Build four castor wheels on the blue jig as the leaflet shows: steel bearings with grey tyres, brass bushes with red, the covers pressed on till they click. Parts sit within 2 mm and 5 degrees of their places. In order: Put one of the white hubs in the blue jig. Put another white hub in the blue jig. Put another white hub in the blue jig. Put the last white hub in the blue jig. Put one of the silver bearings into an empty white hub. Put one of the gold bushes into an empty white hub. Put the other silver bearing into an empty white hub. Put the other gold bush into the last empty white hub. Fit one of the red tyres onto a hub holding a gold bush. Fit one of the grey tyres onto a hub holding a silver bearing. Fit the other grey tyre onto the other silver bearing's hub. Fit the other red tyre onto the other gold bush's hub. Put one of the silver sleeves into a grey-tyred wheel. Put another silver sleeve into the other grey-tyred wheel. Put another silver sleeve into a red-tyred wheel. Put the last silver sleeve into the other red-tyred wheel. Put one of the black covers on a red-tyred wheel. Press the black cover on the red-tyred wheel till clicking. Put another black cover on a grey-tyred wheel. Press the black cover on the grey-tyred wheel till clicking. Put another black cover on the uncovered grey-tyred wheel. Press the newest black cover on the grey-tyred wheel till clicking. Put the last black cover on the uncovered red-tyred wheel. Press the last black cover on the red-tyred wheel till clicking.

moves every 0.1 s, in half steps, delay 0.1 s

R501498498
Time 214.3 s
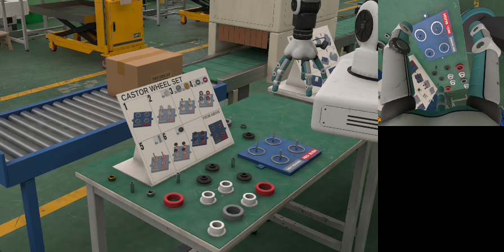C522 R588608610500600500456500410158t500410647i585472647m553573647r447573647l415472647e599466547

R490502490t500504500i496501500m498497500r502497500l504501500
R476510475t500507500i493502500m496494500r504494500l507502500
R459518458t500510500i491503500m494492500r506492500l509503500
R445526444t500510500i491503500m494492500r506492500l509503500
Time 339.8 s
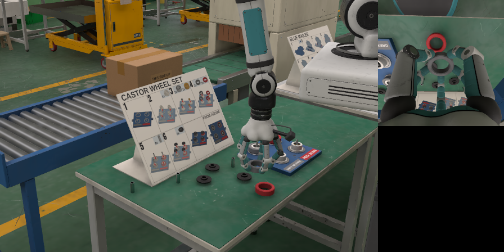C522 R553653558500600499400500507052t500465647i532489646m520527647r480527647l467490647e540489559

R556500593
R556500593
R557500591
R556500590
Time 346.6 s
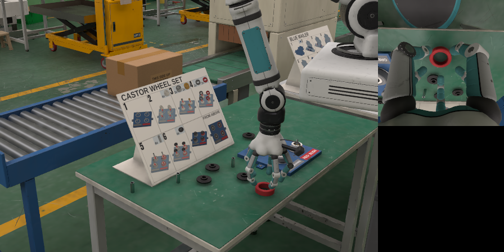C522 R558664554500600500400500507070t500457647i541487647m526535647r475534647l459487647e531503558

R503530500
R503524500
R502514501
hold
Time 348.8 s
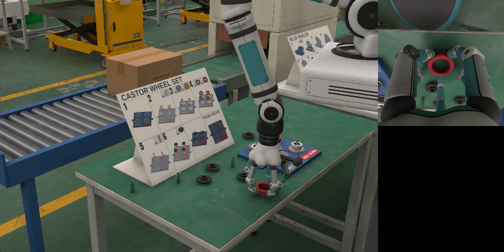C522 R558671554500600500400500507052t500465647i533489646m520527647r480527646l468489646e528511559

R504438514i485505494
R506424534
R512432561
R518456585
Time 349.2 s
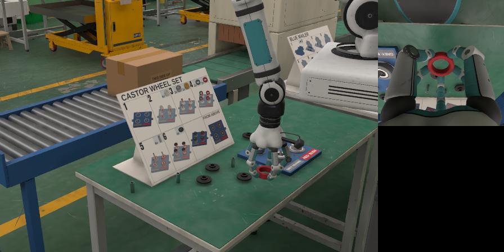C522 R558657559500600500400500507052t500466647i533489646m520527647r480527646l468489646e535497563

R525478598
R531492601
R537498600
R545500597
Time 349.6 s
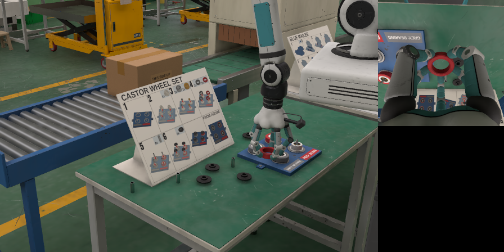C522 R564653581500600499400500507052t500466647i533489646m520527647r480527646l468489646e551489587

R553500593
R557500591
R564500586
R569502583
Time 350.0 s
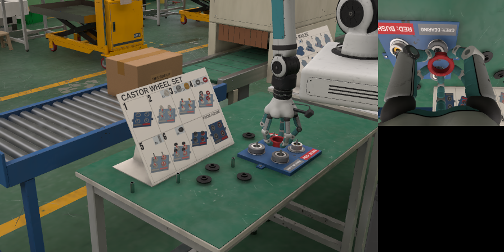C522 R576653601500600499400500507052t500466647i533489646m520527647r480527646l468489646e571489606

R571504574i485504494r509487494
R567506563
R556510549
R540514530
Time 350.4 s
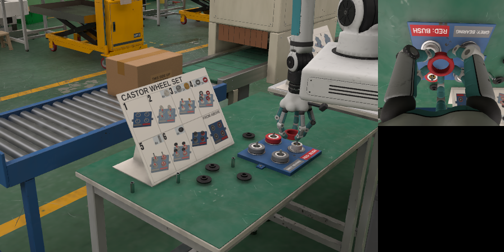C522 R592654617500600499400500507052t500466647i533489646m520527647r480527646l468489646e590489615

R523512516
hold
R500500500
hold
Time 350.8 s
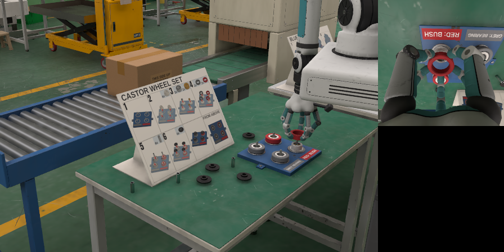C522 R596656620500600500400500507052t500466647i533489646m520527647r480527646l468489646e597491619

hold
hold
hold
R500500497
hold
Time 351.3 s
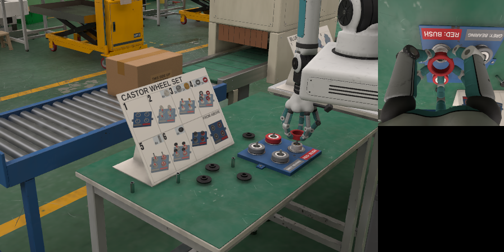C522 R596656620500600500400500507052t500466647i533489646m520527647r480527646l468489646e596491619

Ri484503494
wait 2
R500502500
R500508500
R501516498
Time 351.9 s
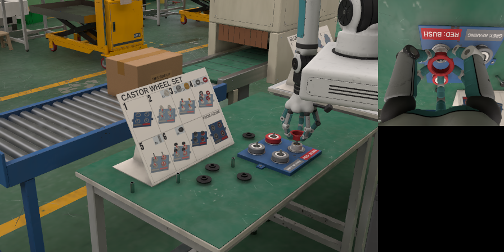C522 R596656620500600500400500507052t500466647i533489646m520527647r480527646l468489646e596492619

R501522498
R501524498
R501526498
R500524500
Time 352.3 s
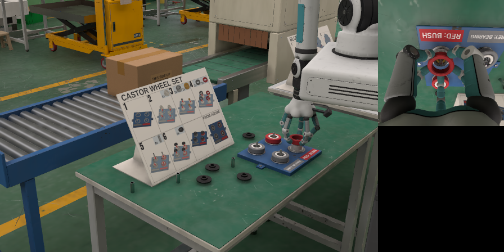C522 R596661620500600500400500507052t500466647i533489646m520527647r480527646l468489646e596497622

R501522498
R500516497
R500508497
R501504498
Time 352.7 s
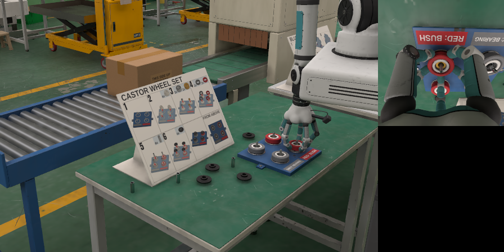C522 R596666620500600500400500507052t500466647i533489646m520527647r480527646l468489646e595502624

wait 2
Rt500509496i488503496m493490495r507491496l511504496
Rt500503499i496501499m497496499r502497499l504501499
Rt500499500i501500500m500501500r499500500l499500500
hold
Rt500499500m500501500r500501500
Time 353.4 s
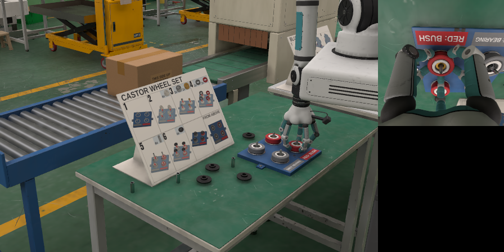C522 R596667620500600500400500507055t500464647i534489647m521529647r479528647l466489647e595502624

Rt500499500i501499500m501500500r500501500l499500500
Rt500497500i503499500m502502500r499502500l497499500
Rt500494500i506498500m504506500r496505500l494498500
Rt500496500l495498500
Ri503499500m502503500r498503500l497499500
R501496498
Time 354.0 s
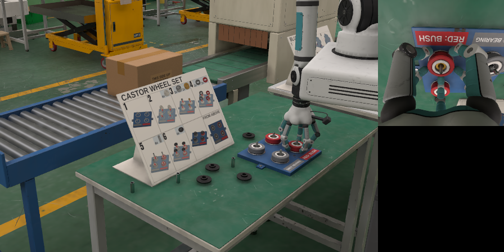C522 R596667620500600500400500507066t500459647i539487647m524533647r476532647l461488647e595503625

R501480498
R500464497
R500456497
R501458498
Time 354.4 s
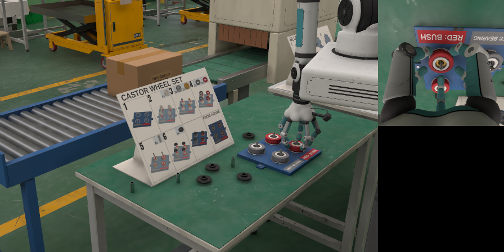C522 R596663620500600500400500507067t500459647i540487647m525534647r476533647l461487647e595498623

R501474498
hold
hold
hold
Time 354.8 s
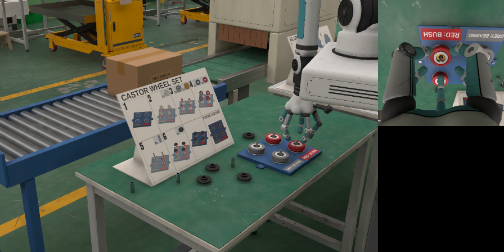C522 R596657620500600500400500507067t500459647i540487647m525534647r476533647l461487647e596493619

R488486493t500504500i497501500m497496500r502497500l504501500
R469474485t500508500i493502500m495493500r504494500l507502500
R446478474t500510500i490503500m493491500r506491500l510503500
R428486464t500511500i489504500m493491500r507490500l511504500
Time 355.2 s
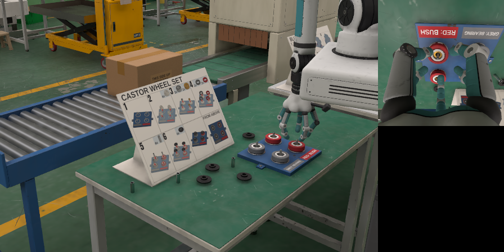C522 R592655618500600500400500507060t500462647i537488647m523531647r477531647l464488647e593490617

R419492459t500511500i489504500m493490500r507490500l511504500
R418496461t500506500i489504500m496494500r504495500l510504500
R418500461t500506500i495502500m496494500r504495500l506502500
R418500461t500502499i497501499m498498498r502498499l502501499
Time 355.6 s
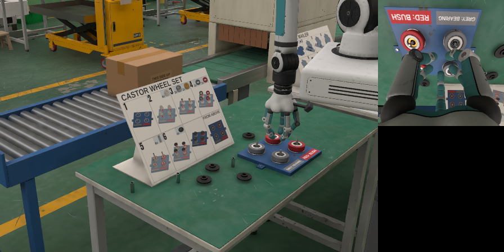C522 R575653610501600500400501507035t500475647i525492647m515521648r485521647l476492647e576488609

R418500461t500505498i495502497m495494497r504494497l505501497
R419500459t500502500i498500500m499499500r501498500l502500500
R421504461t500502500i497501499m498497499r502497499l504501499
R421510464t500505498i493502497m495493497r505494497l508503497
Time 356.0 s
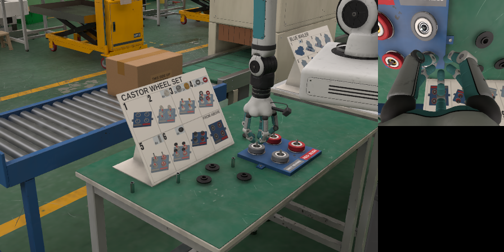C522 R556653602500600500400500507024t500479646i520494645m511516646r488516646l481494645e560489597

R429518467t500500501i500500501m501501501r500501501l499500501
R442526473t500498501
R462528484m503504502r497504502
R482526493
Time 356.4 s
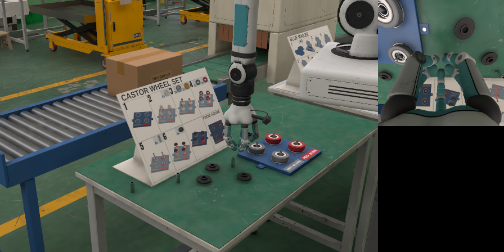C522 R540658594500600500400500507022t500480646i518494646m511515646r489515646l482494646e549494588

R494514498
R499502502
hold
hold
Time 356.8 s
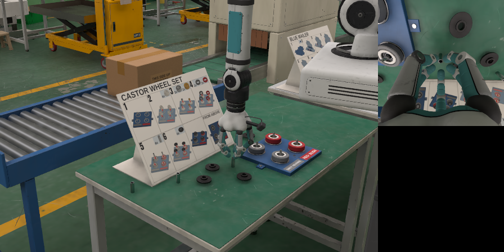C522 R537661593500600500400500507026t500479647i520494647m512517647r488517647l480494647e546497588

hold
hold
hold
R504498501
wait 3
R500512500
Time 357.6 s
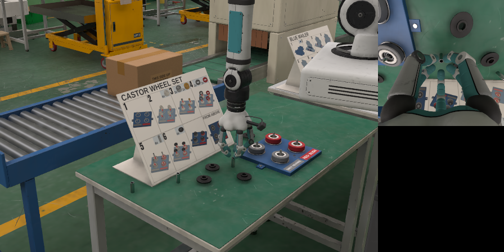C522 R538661593500600500400500507026t500479647i520494647m512517647r488517647l480494647e546497588

R498526499
R500524500
R502516501
R502508501
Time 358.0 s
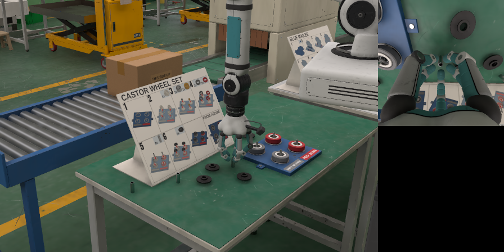C522 R537665593501600500400501507026t500479647i520494647m512517647r488517647l480494647e544501589

hold
hold
hold
Rt500504500i496501500m498497500r502497500l504501500
Rt500505500i495502500m497496500r503496500l505502500
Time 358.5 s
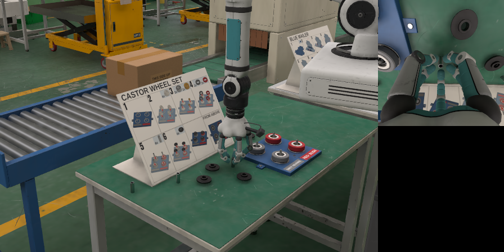C522 R537667593500600500400500507026t500479647i520494647m512517647r488517647l480494647e544502589

Rt500505500i495502500m497496500r503496500l506502500
Rt500505500i494502500m497495500r503496500l506502500
Rt500505500i494502500m497495500r503496500l506502500
Rt500505500i494502500m497495500r503496500l506502500
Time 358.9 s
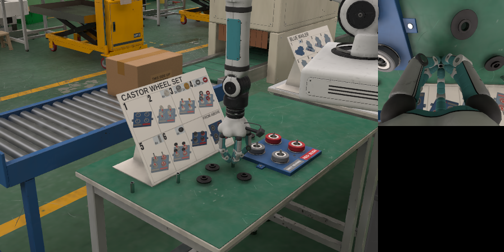C522 R537667593500600500400500507014t500485647i514496647m509512647r491513647l486496647e544502589

Rt500505499i494502499m496495499r503495499l506502499
Rt500501500i499500499m499499499r503495500l502500499
Rt500503498i494502497m497496497r502497498l506502496
Rt500506497i490503494m494492495r505493495l511503494
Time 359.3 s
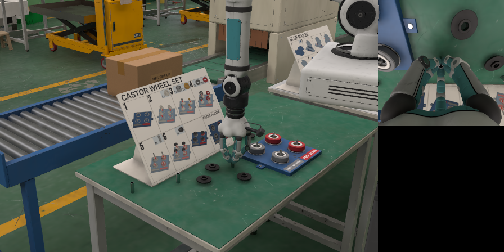C522 R537667593500600500400500507009t500487648i512496648m508510648r493510648l488496648e544502589

Rt500510494i485505491m491488492r508490492l515505491
Ri485504491m491488492r508490492l515504491
R503486500
R503462500
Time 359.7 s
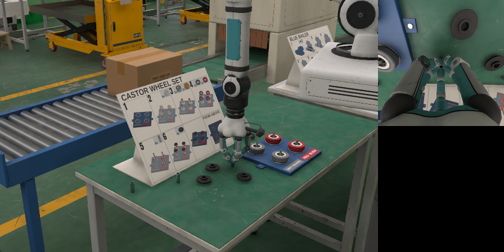C522 R537666593500600500400500507007t500489646i511497647m507509647r493509647l489497647e544502589

R511438509
R527420524
R547430544
R566458562
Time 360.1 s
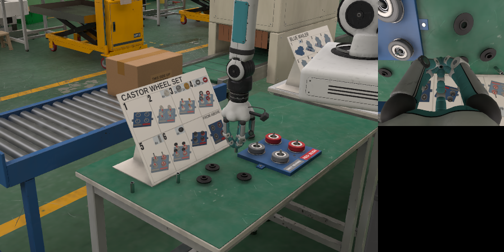C522 R541652597500600500400500507007t500489646i511497647m507509647r493509647l489497647e551490588

R571482571
R568498569
R558508553
R539516535
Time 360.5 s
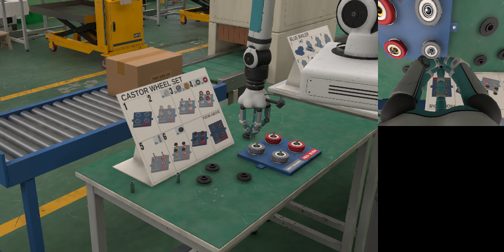C522 R556649611500600500400500507007t500489646i511497647m507509647r493509646l489497647e565485598

R520514519
R509506508
hold
hold
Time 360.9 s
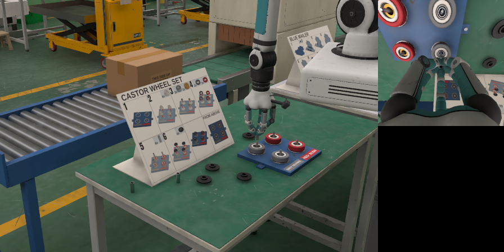C522 R560652615500600500400500507007t500489646i511497647m507509647r493509646l489497647e568488604

hold
Rm490489492r509491493l515503492
R501500498
R504506498
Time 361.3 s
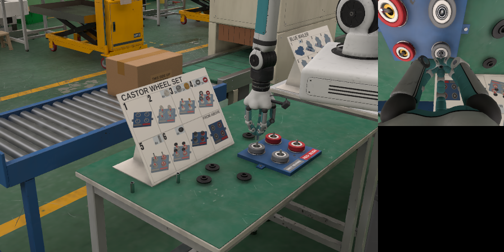C522 R560651615500600500400500507007t500489646i511497647m507509647r493509647l489497648e568488604

R504508498
R503508500
R500510500
R501510498
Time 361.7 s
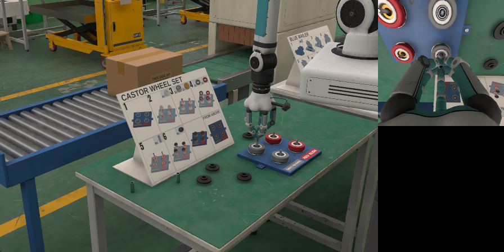C522 R560654615500600500400500507007t500489646i511497647m507509647r493510647l489497648e568490605

R503510500
R503510500
R501508498
R501508498
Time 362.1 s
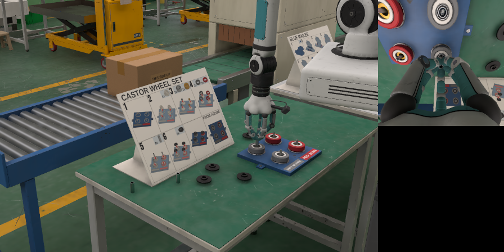C522 R560656615500600500400500507007t500489646i511497647m507509647r493510647l489497648e567492606

R503510500
R503510500
R501510498
R501510498
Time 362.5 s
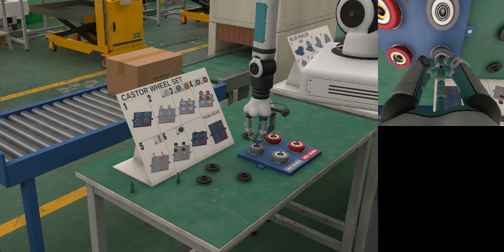C522 R560659615500600500400500507007t500489646i511497647m507509647r493510647l489497648e566494607

R501510498
R503508500
R503508500
R501510498
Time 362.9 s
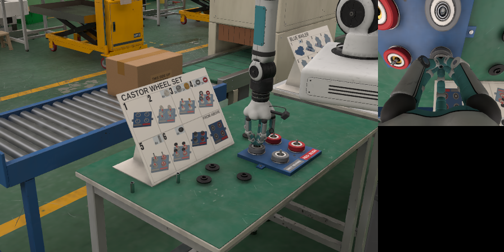C522 R560661615500600500400500507007t500489646i511497647m507509647r493510647l489497648e565497608

R501510498
R502510501
R502506501
R501498498
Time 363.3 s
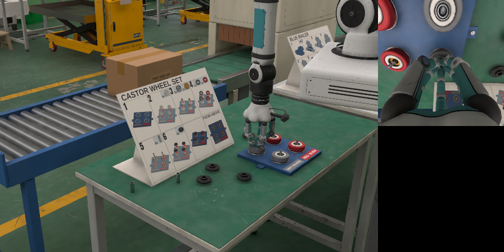C522 R560663615500600500400500507007t500489646i511497647m507509647r493510647l490497648e565499609

Rt500508496i485503492m490488491
hold
hold
hold
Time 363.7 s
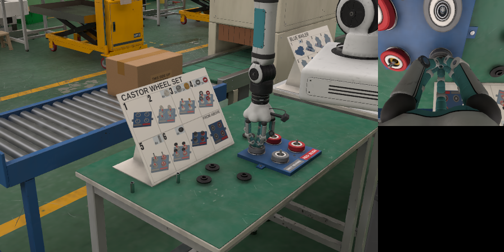C522 R560663615500600500400500507007t500489647i511497648m507509647r493510647l489496648e565498609

hold
Rt500506497i490502494m493492494r506493495l511503494
Rt500502499i497501498m498498498r502498498l503501498
Rt500499500i501500500m500501500r500501500l499500500
hold
Rt500499500m501501500r500501500l499499500
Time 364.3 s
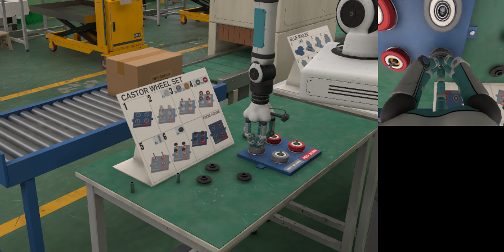C522 R560663615500600500400500507010t500487647i512496648m507510647r493511647l488496648e565498609

Rt500499500i501499500r500501500l499499500
Rt500496500i504498500m502503500r498503500l496498500
Rt500492499i509497499m505507499r495506499l491497499
Rt500490499i512496499m507509499r494507499l488496499
Rt500494500i511496499m505508500r496505500l489496499
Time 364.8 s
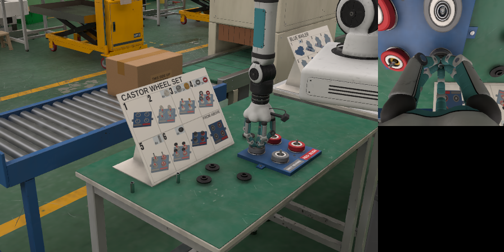C522 R560663615500600500400500507019t500482646i516495647m510513646r490514646l484495647e565498609

Rt500499500i504499500m502503500r499502500l496499500
Ri499500501m499500501r500500501l501500501
Ri499500500m499499500r500499500l501500500
Rt500504498i495502497m496495497r504495497l505502497
R500494500t500508497i490503495m493491495r507491495l510503495
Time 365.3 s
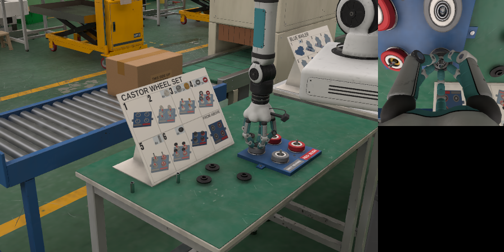C522 R560663615500600500400500507027t500479646i521493646m513518647r487517646l478493646e565498609

R500474500t500508496i490504495m493490494r507490494l510504495
R494456492500498500500
R470456467500494500500t500494503i507498504m504506504r495506504l493498504
R444466446500490500500i508498505m505508505r494509505l493498505
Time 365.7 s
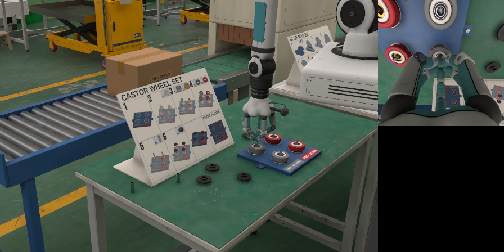C522 R558656614500600500400500506008t500487642i512496642m507509641r493508641l488496642e566494606

R430480434500488500500
R424492432500488500500r498504502
R424498432500488500500
R424498435500488500500
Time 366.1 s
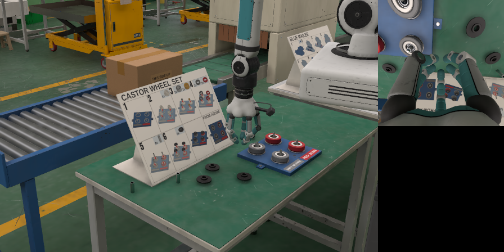C522 R542653599500600500400500497025t500479646i520494647m512516646r488517646l481494647e555489592

R424498435500488500500
R423500434499486502500
R423500434499486502500
R421498435499488502500
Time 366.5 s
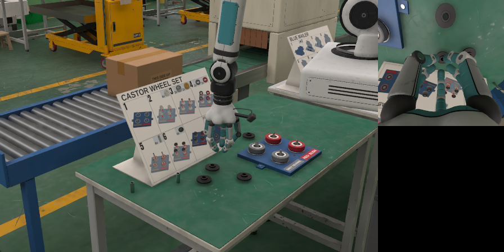C522 R524653585500600500401500487026t500479647i520494647m512517646r488517647l480494647e545490578

R422498438499488502500
R420498439499488502500
R419498441499488502500
R418498443500488500500
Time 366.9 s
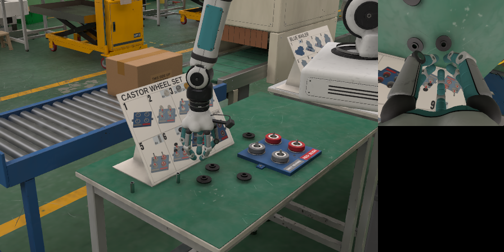C522 R506653571500600500403500478026t500479647i520494647m512517646r488517647l480494647e538493565

R418498445500486500500
R418498445499486502500
R415498448499488502500
R413500452499488502500
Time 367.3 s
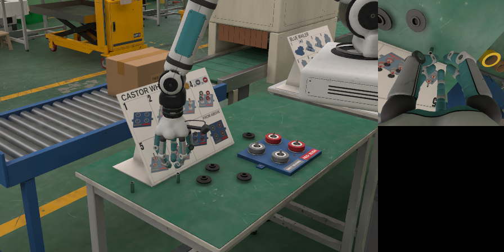C522 R486653558500600500405501468026t500479647i520494647m512517646r488517647l480494647e533498555

R411504457499488502500
R410508467499488502500
R419518485499490502500
R435526501499492502500
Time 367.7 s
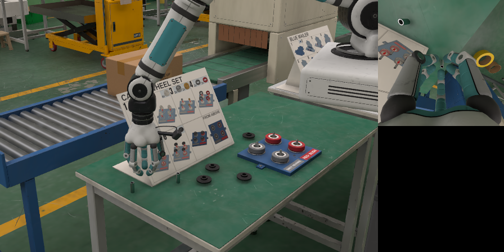C522 R466655550500600500409500459026t500479647i520494647m512517646r488517647l480494647e528509548

R460530508499494502500
R484528510
R496516507
R502502504
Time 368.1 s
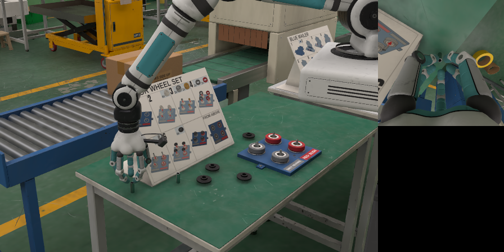C522 R458662551501600500410500456026t500479647i520494647m512517646r488517647l480494647e525521549

hold
hold
R503510503
R503522503
